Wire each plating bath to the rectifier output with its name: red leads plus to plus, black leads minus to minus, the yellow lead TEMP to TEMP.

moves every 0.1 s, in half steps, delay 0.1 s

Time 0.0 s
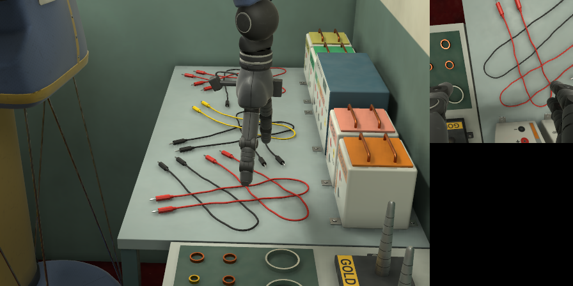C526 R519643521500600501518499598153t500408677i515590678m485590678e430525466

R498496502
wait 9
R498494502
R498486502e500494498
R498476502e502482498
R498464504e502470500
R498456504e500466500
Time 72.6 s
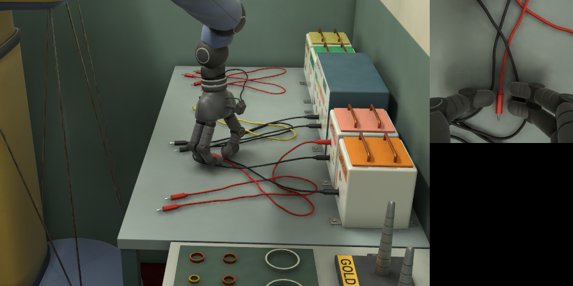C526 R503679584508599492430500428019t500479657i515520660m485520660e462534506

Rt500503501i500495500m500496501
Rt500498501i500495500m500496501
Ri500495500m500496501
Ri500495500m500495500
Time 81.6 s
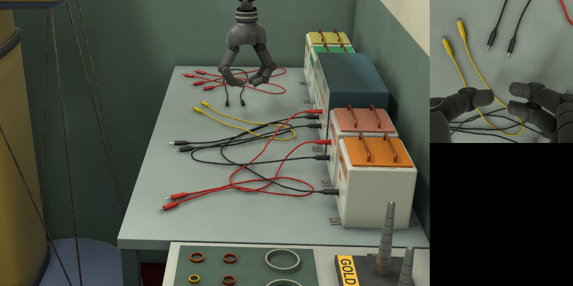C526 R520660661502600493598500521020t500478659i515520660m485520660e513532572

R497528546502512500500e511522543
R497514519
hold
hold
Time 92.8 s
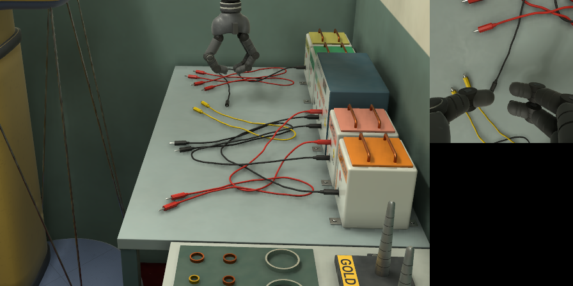C526 R510658682502600493597500525020t500478658i515520660m485520660e519530591

R490508476500510500500
R490508478500510500500e485540458
R490510478500510500500e472590445
R491520465500510500500e473568441
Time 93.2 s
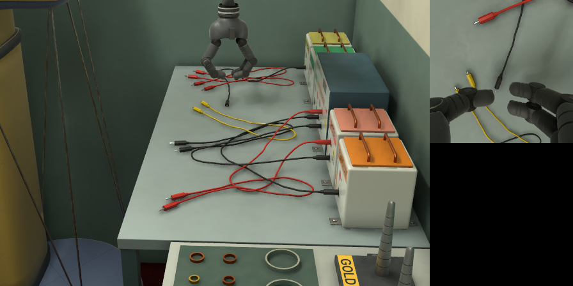C526 R508661677501600493598500518020t500478658i515520660m485520660e515540583

R494530452e485508458
R497524464500502498500e497476478
R498510486
hold
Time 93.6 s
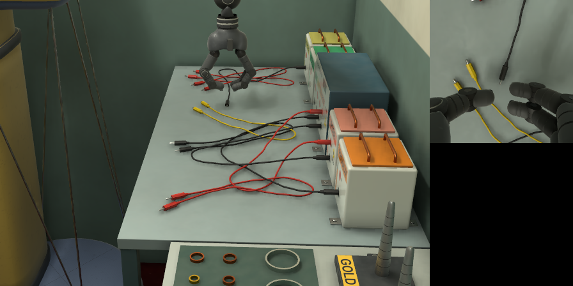C526 R508666670501600493599500515020t500478658i515520660m485520660e514539577

hold
hold
hold
hold
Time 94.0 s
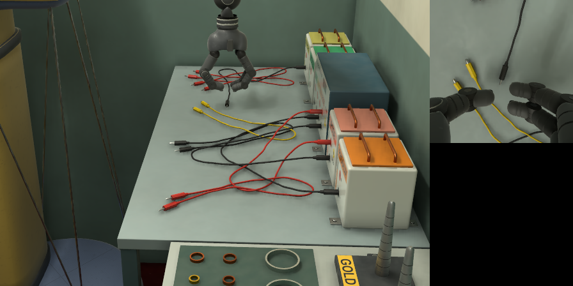C526 R508666670501600493599500515020t500478658i515520660m485520660e514539577

R496498501
hold
hold
R498516525t500498500i500502500m500502500e500540516
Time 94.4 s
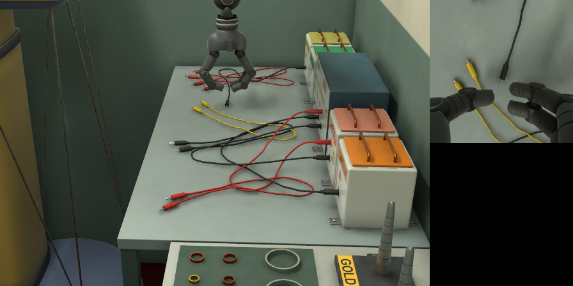C526 R508666669501600493599500515020t500478658i515520660m485520660e514539577

R497536546500502500500
R497550544e510530547
R500548533e509510543
R498544517500500500500e502518524
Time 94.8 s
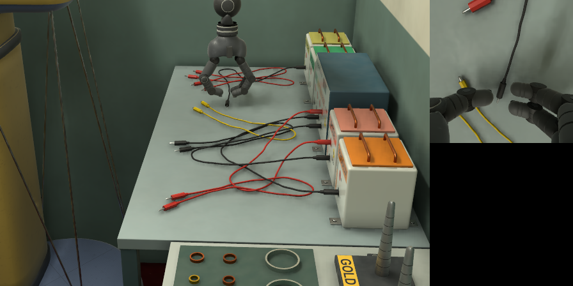C526 R508675678501600493599500514023t500477658i515522660m485522660e515546586

R496532507
R498514500
hold
R498502500t500505500i500497501m500495500
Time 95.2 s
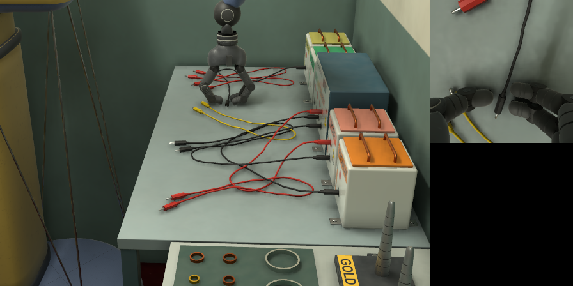C526 R508679678501600494599500514023t500477658i515521659m485522660e515549587

hold
hold
Rt500503501i500497502m500495500
Ri500497502m500495500
